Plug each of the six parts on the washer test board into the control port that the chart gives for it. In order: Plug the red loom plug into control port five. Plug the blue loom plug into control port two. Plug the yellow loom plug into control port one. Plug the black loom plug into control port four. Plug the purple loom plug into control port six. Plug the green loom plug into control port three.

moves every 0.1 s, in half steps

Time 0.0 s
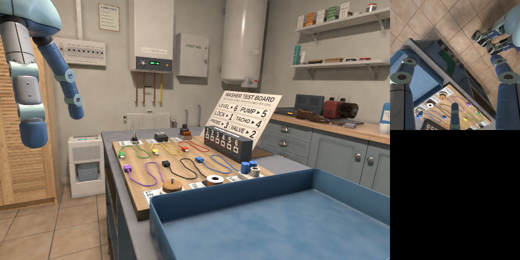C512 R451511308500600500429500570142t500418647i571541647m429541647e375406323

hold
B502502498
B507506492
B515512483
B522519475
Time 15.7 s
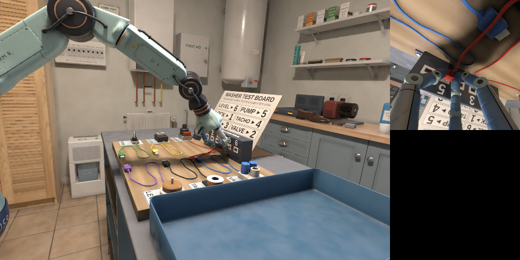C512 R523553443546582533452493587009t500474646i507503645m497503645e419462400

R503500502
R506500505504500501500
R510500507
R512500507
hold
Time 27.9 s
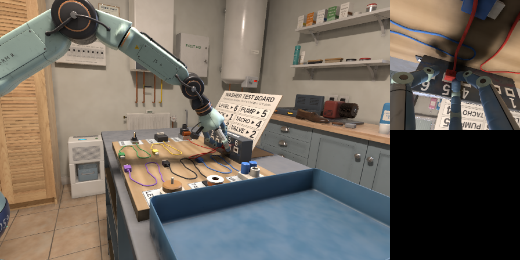C512 R526553444550582528472484595024t500458645i510506646m495505645e420463401

Rt500510501m482503505
Rm479502506
Rt500504500m477502506
Rt500502500m475502506
Rm475502506
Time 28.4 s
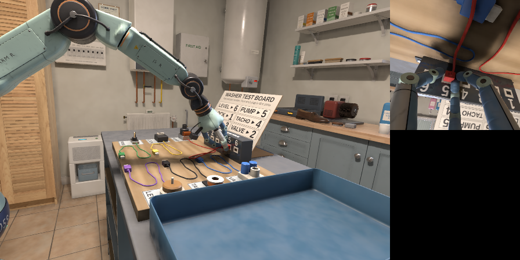C512 R525554444549582528472484595020t500468645i510506646m491505646e420463401

hold
hold
R495476494502502501500m478502505
R481456485504506505500m479502504
R479454481514518518500m487503502
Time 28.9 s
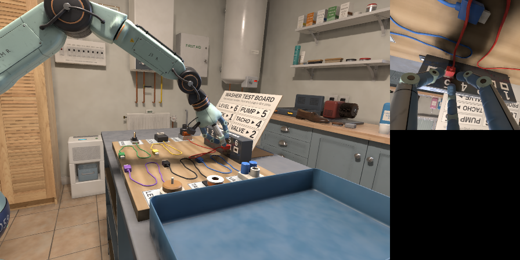C512 R522548442548583529475481595031t500469645i510506646m473506651e417459400

R485466481522530534500m505503498
R489478479527538543500t500499500m515500496
R490488477527540548500t500498501m515498496
R491492476525542549500m510498497
R491496476523542550500
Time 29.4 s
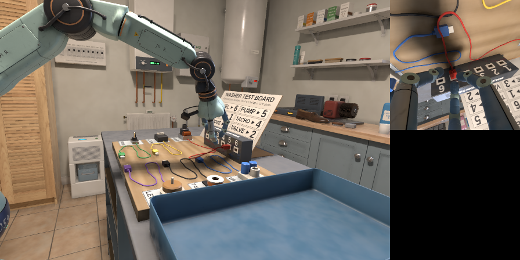C512 R518544436524590536524458588023t500467646i510506646m488507647e420461396

R488500476519544552500
R488504473516544552500m502499500
R488506473515544554500
R488508473511542551500
R488512473507540550500
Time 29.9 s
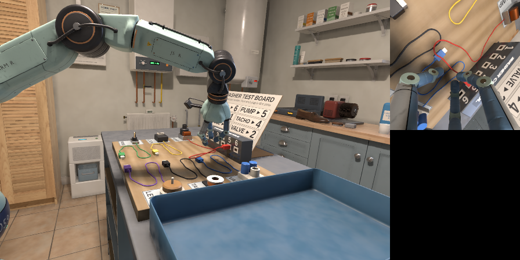C512 R514545430497590544573472562022t500467646i510506646m490506647e429472391

R487516475504538548500
R489522479503530540500
R490526483503522530500
R492530487501516521500
R493530490500510513500
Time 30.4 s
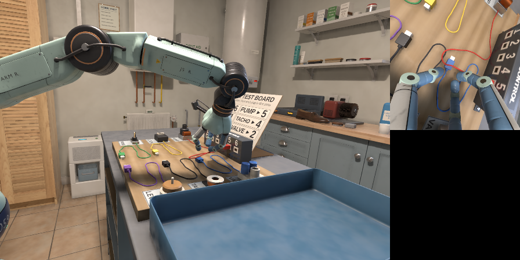C512 R511552425481585548591496542022t500467646i510506646m490506647e436483387

R495524496
R498512499
R500506500
hold
hold
hold
